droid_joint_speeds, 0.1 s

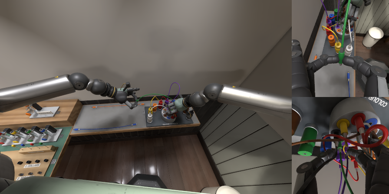R joints 87 51 -102 111 -46 -19 19, 590 -150 950, 44 30 -85, -56 83 1, 29, tips 0 -24 145, 23 55 147, 0 23 147, -23 41 147. L joints 85 62 -93 117 -36 12 159, 528 91 1055, 21 -75 -63, -97 -22 -6, 4, tips 0 12 128, 23 -89 140, 0 -9 130, -23 -89 140. Torso joints 785. Base. Camera 137 7 1512, 69 6 -72, 8 -100 0

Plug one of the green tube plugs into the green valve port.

[0.31, 0.33, 0.20, 0.45, -0.43, 0.18, 0.33, 0.76, 0.000, 0.000, 0.000, 0.000, 0.000, 0.000, 0.000, 0.000, 0.000, 0.000, 0.000, 0.000, 0.01, 0.00, 0.01, 0.00, -0.01, 0.00, 0.01, 1.00, 0.000, 0.000, 0.000, 0.000, 0.000, 0.000, 0.000, 0.000, 0.000, 0.000, 0.000, 0.000, -0.006, 0.000, 0.000, 0.00]
